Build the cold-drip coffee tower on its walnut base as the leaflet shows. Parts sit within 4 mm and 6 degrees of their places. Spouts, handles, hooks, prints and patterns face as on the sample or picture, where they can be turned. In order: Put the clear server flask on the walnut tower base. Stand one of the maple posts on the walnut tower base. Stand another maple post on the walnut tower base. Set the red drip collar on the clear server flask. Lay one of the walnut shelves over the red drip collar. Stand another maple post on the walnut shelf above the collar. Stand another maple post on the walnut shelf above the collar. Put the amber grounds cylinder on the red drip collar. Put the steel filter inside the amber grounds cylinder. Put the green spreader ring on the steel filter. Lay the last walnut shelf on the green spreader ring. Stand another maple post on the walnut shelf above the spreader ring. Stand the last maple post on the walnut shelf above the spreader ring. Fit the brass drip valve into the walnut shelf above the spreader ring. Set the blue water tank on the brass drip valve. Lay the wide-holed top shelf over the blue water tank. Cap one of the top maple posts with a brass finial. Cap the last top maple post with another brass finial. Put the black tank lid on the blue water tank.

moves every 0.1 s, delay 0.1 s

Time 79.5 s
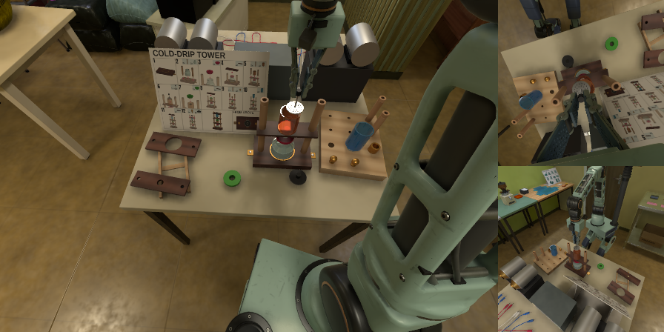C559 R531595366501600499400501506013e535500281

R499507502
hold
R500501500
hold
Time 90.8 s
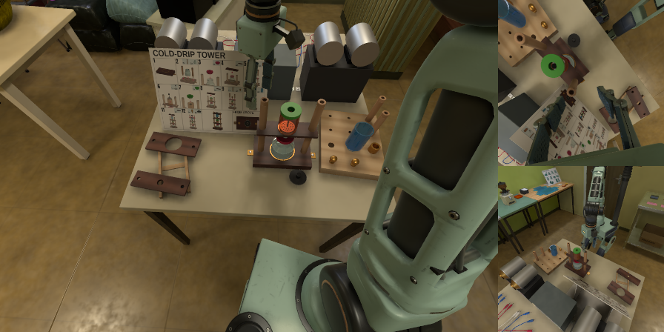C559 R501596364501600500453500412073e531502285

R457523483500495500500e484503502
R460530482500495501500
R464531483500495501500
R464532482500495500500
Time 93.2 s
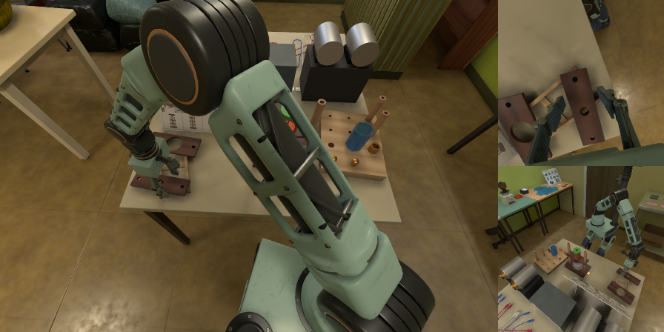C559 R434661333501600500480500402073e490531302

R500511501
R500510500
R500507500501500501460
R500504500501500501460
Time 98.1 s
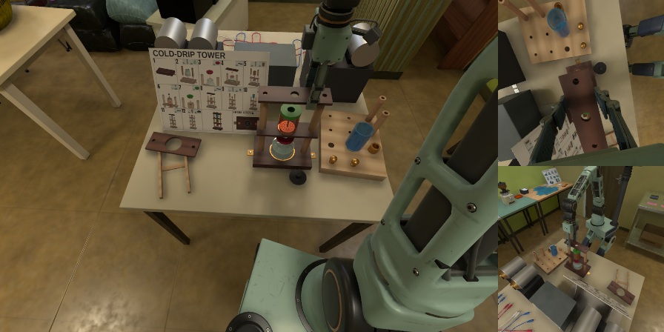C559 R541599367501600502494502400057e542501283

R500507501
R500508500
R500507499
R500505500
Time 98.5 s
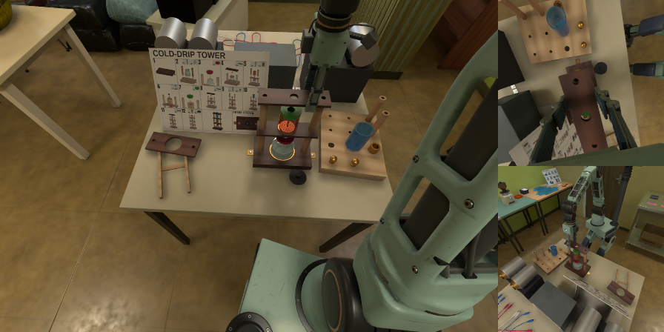C559 R541602367501600501494501400057e542501284

R500503500
hold
hold
R500501500500500500511
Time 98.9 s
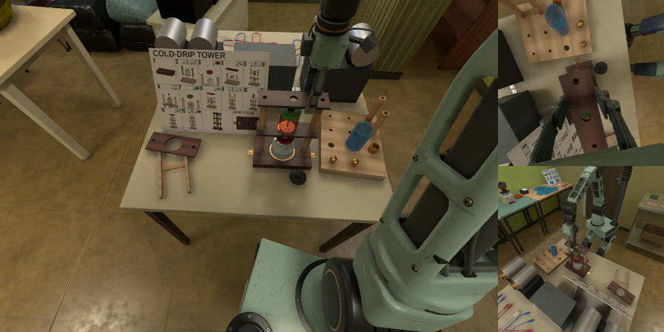C559 R541603367500600502494502400057e543501284

hold
R500501500
hold
R500499500
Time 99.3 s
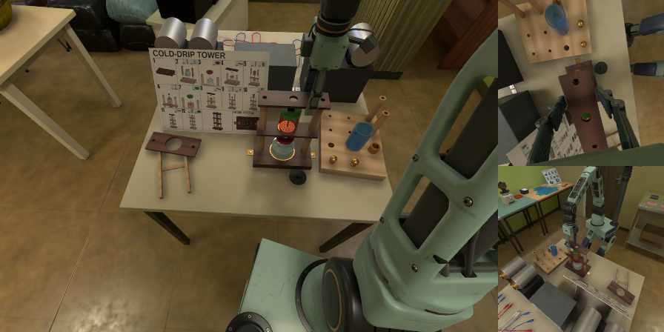C559 R541603367500600501494501400068e543501284

R500493500
R501486500
R506479501
R514477503
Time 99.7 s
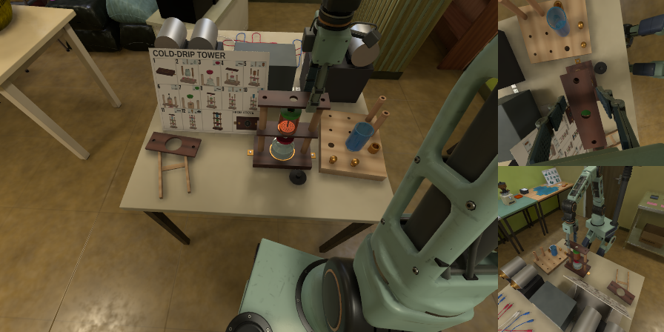C559 R542598367500600502494502400068e543501283

R529481507
R542490510
R550503512
R552513512500500500477
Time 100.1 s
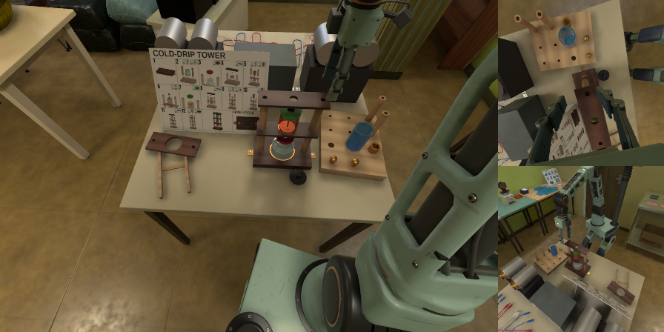C559 R555593370500600502494502400068e545501284

R551520511
R550522511500500499500
R549523512
R549524512
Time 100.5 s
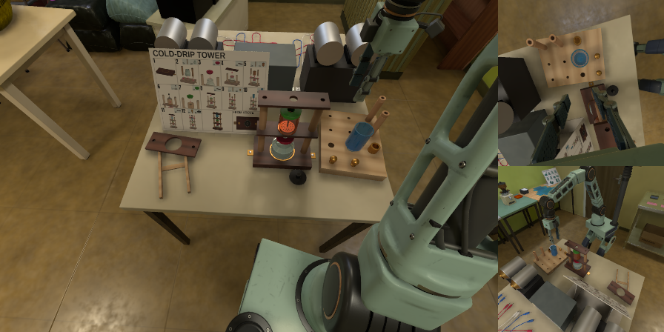C559 R580603376500600501494501400045e556508295

R548523512
R548524512
R547526512500500499500
R546528511
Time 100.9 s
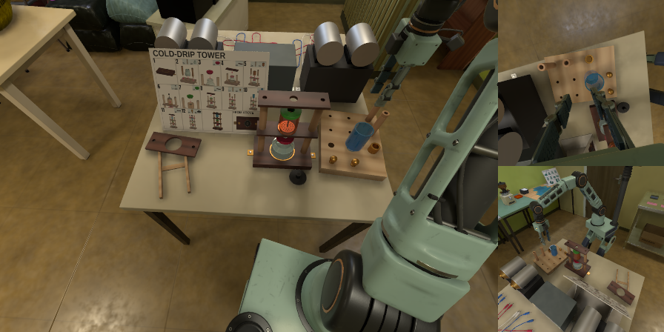C559 R601613381500600500494500400045e566518304

R541530510
R532530508
R518524505
R507517502
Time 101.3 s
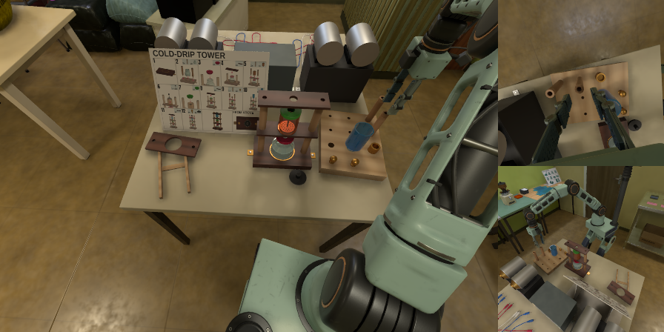C559 R615626384500600500494500400045e575528311

R501508501
R500503500500500500500
hold
hold
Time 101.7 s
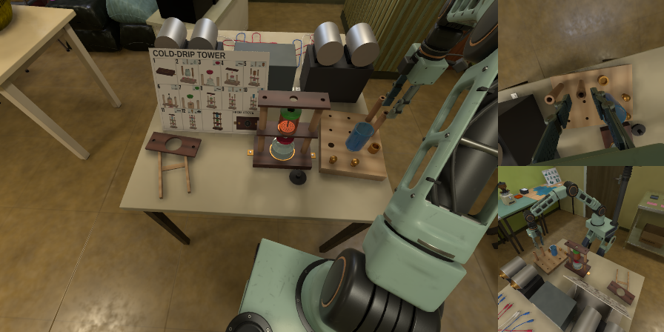C559 R615628384500600500494500400045e576529311

R499504500
R499509499
R500517499
R500520500
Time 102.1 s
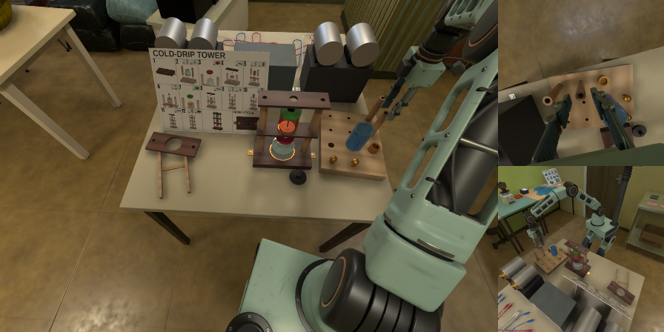C559 R615632384500600500494500400045e576530312

R500518500
R500512500500500500460
R500507500500500500460
R500503500500500500460
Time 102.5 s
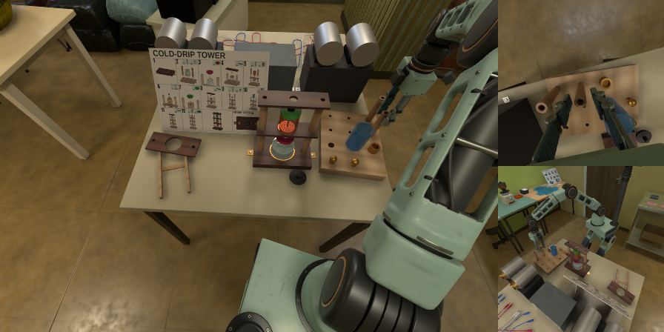C559 R615638384500600500494500400036e577532313

R500501500500500500464
hold
hold
hold
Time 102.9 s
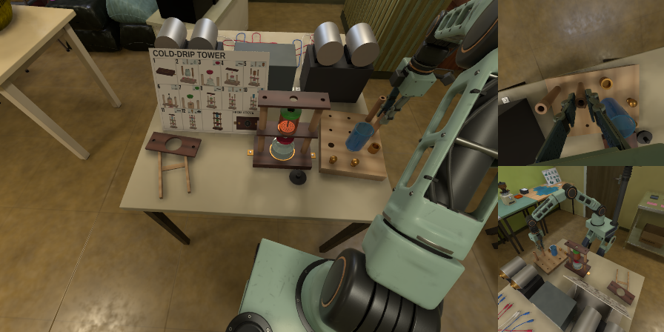C559 R615638384500600500494500400022e577532314

hold
R500494500
R499486500
R496477500
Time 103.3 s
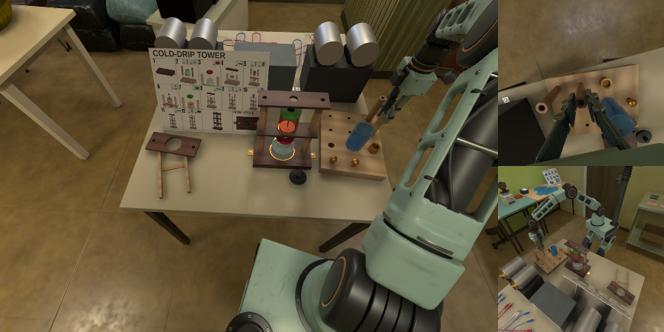C559 R615635384500600500494500400022e576531313

R491471500e489487494
R479467501e483483493
R469466502
R461465502500500500500
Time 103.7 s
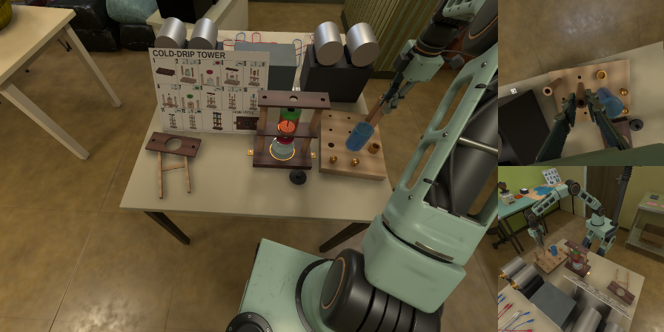C559 R607621385501600500494500400022e570524309

R458466502
R456467501
R456468501
R457470501
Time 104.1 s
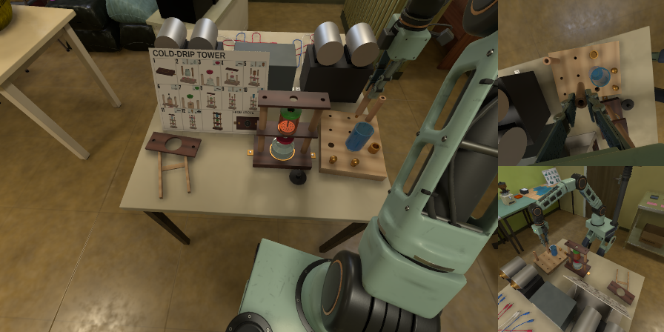C559 R588607385501600501494501400022e560515304

R456470501
R456470500
R456469500
R456469499
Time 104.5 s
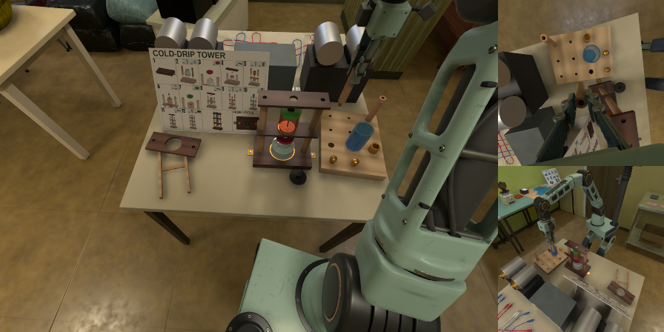C559 R569594385501600501494501400022e552510300

R456469498
R457469496
R457470495
R457469494
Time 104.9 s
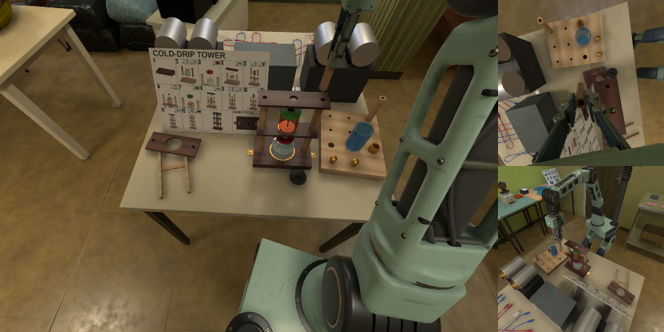C559 R550580384501600501494501400022e545507296

R456469492
R457472489
R456475486
R455481482
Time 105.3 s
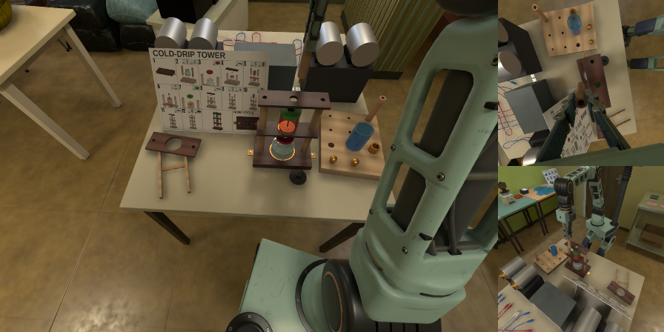C559 R531568379501600501494501400022e540505292

R455490479
R459501478
R465510479
R479514487
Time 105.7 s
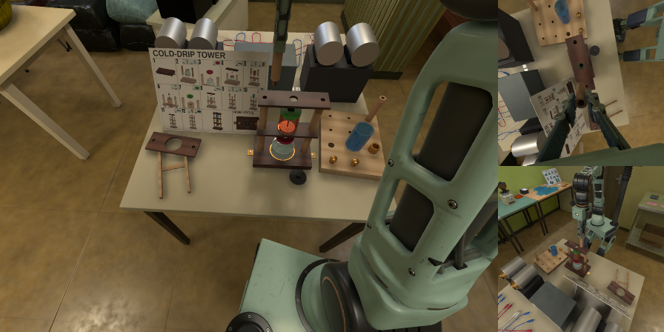C559 R513567370501600501494501400022e535502285

R491513494
R497508498
hold
hold
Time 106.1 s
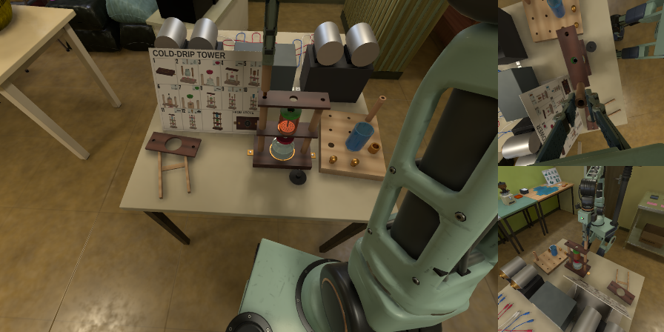C559 R510571368500600500494501400022e535501284

hold
R501502501499500500500
R501504501
R500506501499500501500
R500506500
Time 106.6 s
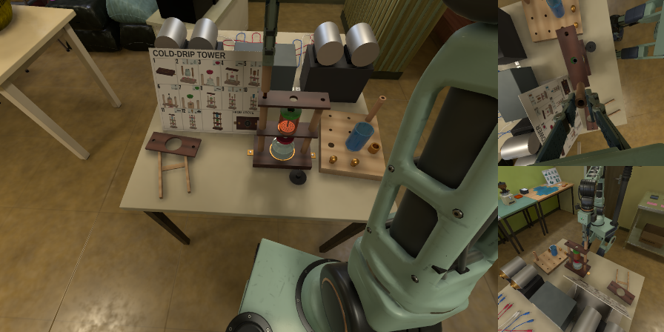C559 R510572369500600499494499400022e535502285

R500507500
R500508500
R500509500
R501509500
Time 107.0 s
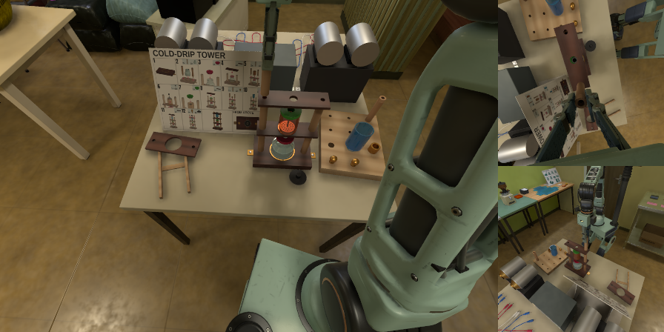C559 R510575369499600499494499400022e535502285

R500511500
R500514500
R500515501
R500515500
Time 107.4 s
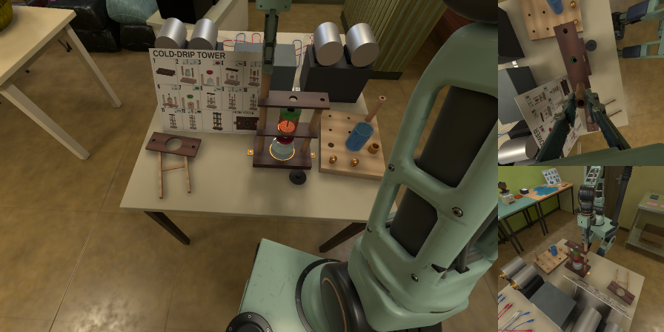C559 R510577369499600500494500400022e535502285

R500514500
hold
R500513501
hold
R500512501
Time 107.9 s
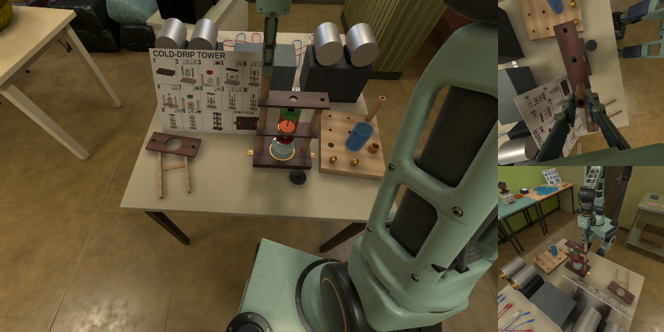C559 R510578369499600500494500400022e535502286

R500507501
R500502500499500500513
R500500500
hold
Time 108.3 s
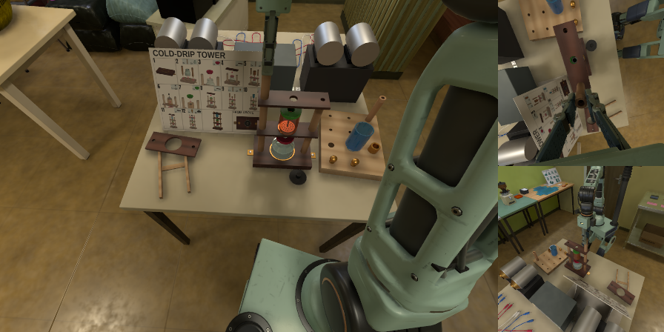C559 R510578369500600499494499400029e535502285

hold
R500499500
R500494500
R500487500
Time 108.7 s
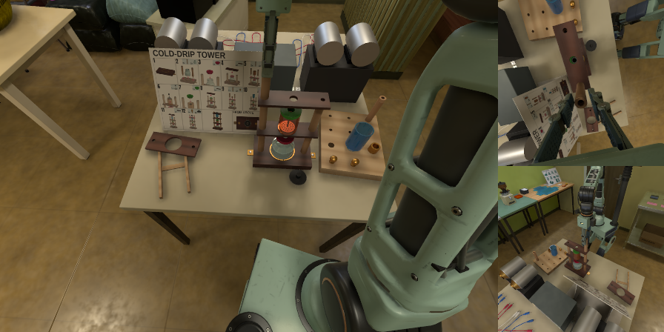C559 R510577369499600499494499400035e535502285

R500480500
R502475501
R512476504
R524482508
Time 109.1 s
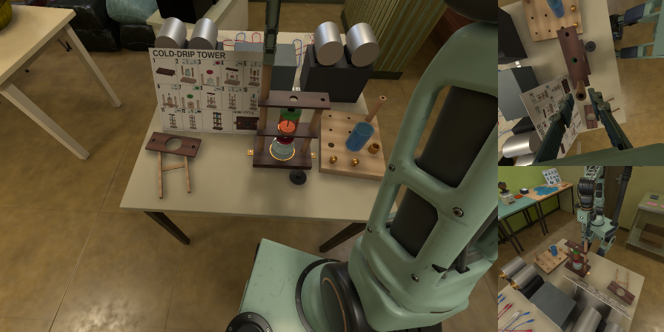C559 R512567369499600499494499400035e536502285

R537495512
R544507514
R545517514
R544523514500500499510
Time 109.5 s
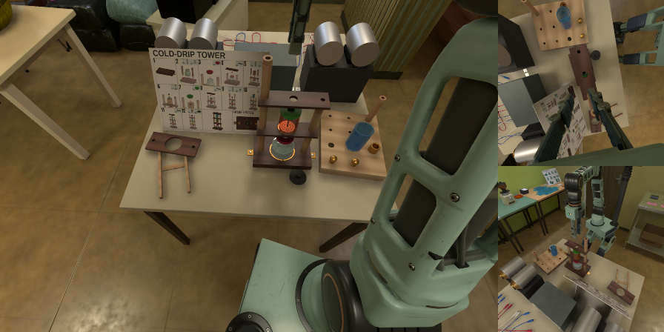C559 R530569375499600499494499400035e540503288

R543525514e508505510
R544526514e508506512
R543526514
R544526514
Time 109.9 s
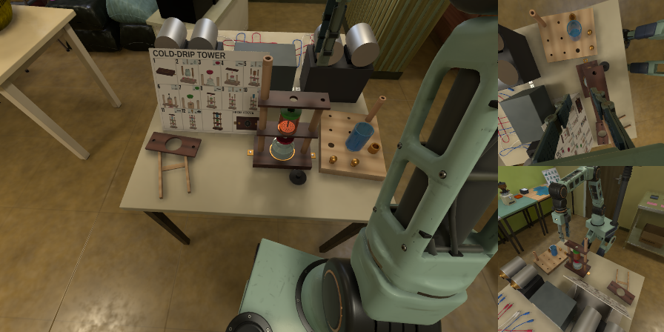C559 R547578380500600499494499400045e543505292

R545525514
R543524514
R543525514
R543525514501500499500
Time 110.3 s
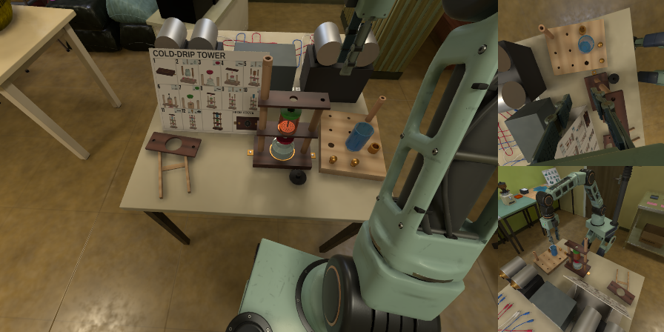C559 R568591387500600499494499400045e552512302

R544525513
R544525513
R542526514501500500500
R542526514
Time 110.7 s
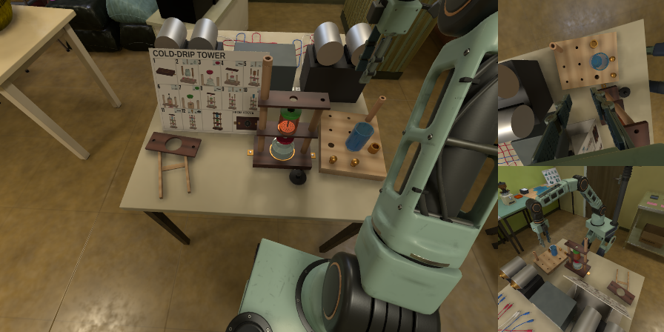C559 R585600392500600499494499400045e558518308

R543527514
R543528514501500499500
R541528513
R540528512
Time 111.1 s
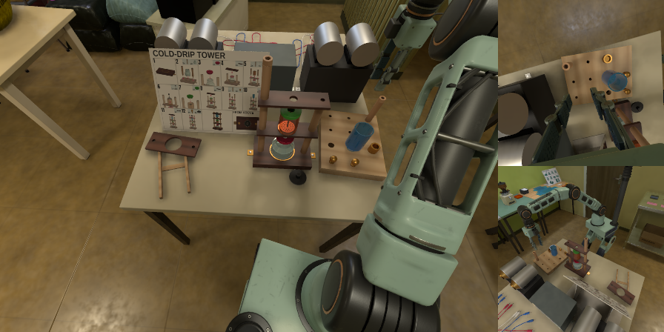C559 R605614399500600500494500400045e571535319

R536530511
R528529510
R516522506
R507515503
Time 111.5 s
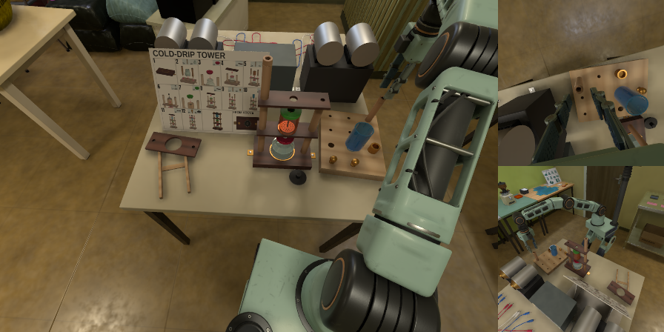C559 R617626402500600500494500400045e578550324

R502507501
hold
hold
hold
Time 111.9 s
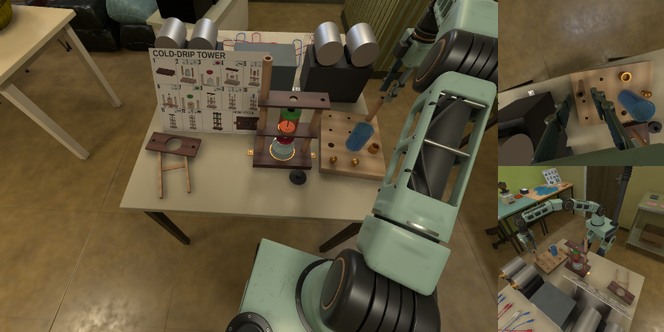C559 R618627403500600500494500400045e579551324

R500505500
R500510501
R500517501
R500521500
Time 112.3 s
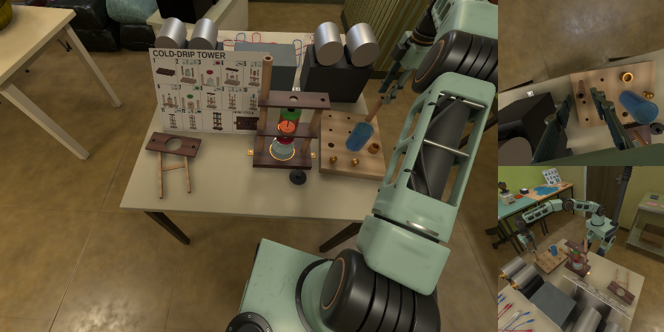C559 R618630403501600500494500400045e579551324

R500519500
R500513500501500500460
R500507500501500500460
R500503500500500500460
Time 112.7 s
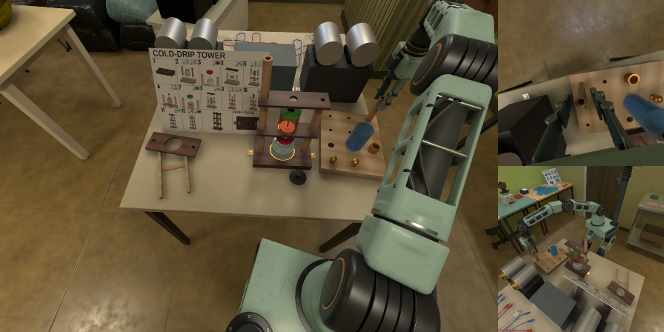C559 R618638403500600501494501400034e579553325

R500501500500500500466
hold
hold
hold
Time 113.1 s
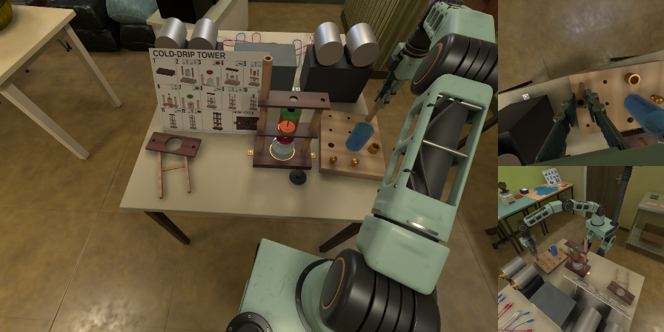C559 R618638403500600501494501400022e579553325

hold
R500494500
R499487500
R497477499
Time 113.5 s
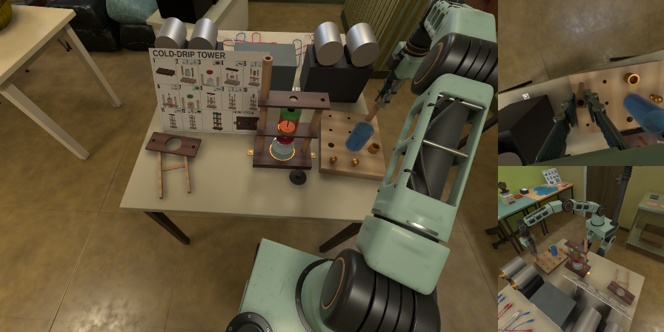C559 R618636403500600501494501400021e579553324

R493470497
R484464492
R476462487
R470460483
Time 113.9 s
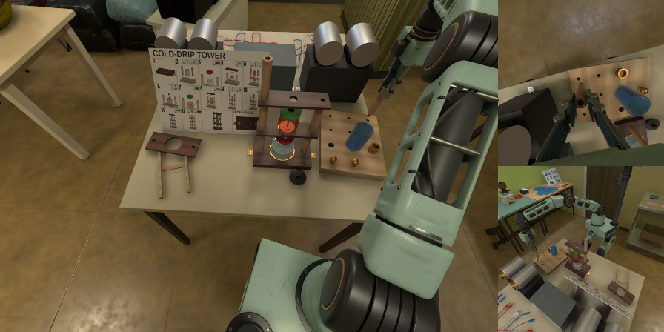C559 R613623400501600501494501400021e577544322

R468461482
R467463482
R467464482e477470481
R466465482
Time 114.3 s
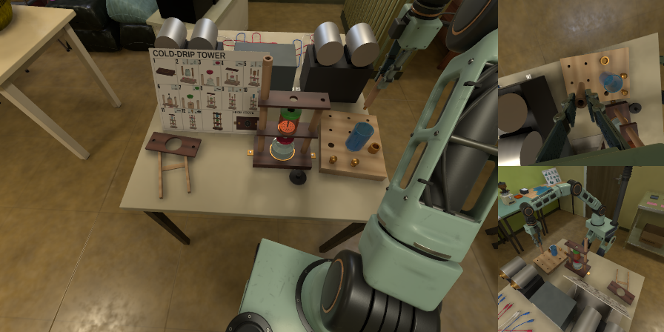C559 R597604392501600501494502400021e565522310

R466465482
R466464482
R465463482
R466464482
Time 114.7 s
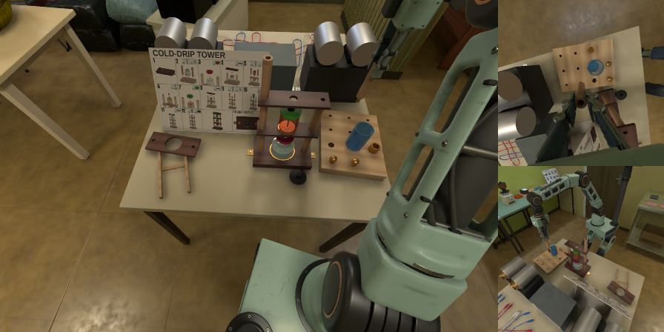C559 R583589384501600501494501400021e556511299

R467464483
R467464482
R466465481
R464467481
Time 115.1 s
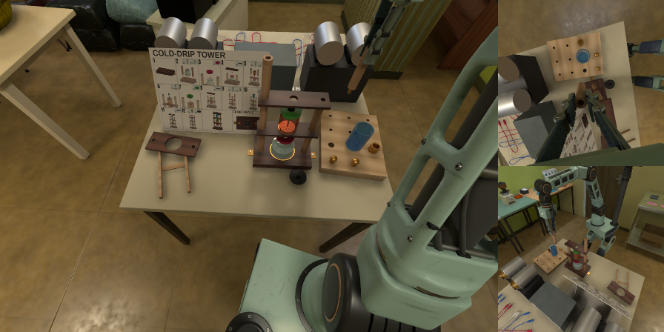C559 R568573376501600501494501400021e550504289

R463474481
R463489481
R465502482
R477510488
